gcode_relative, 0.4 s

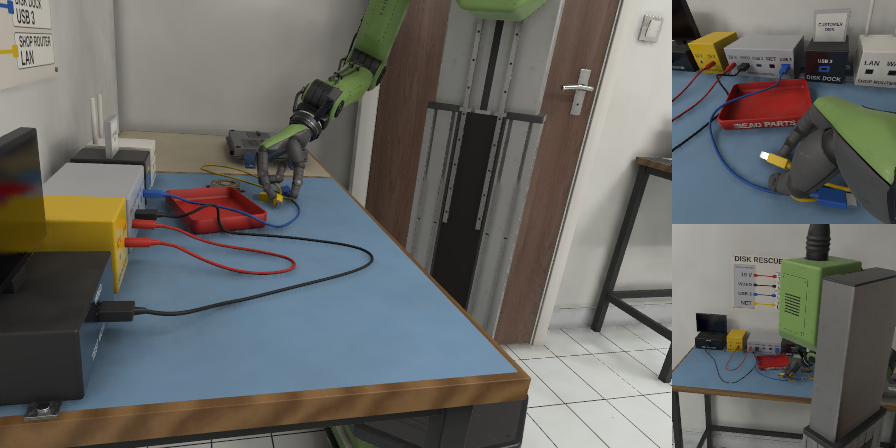R 386 -256 25, 42 43 -80, 66 -75 -6, 13, tips 15 27 125, 15 66 126, 6 43 74, -10 40 66. Base. Camera 1132 177 268, -87 -37 -33, -42 90 10

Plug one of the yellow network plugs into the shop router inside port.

G91 G1 X-4.5 Y10.0 Z3.6 A0.6 B-0.1 C0.7 S12.8
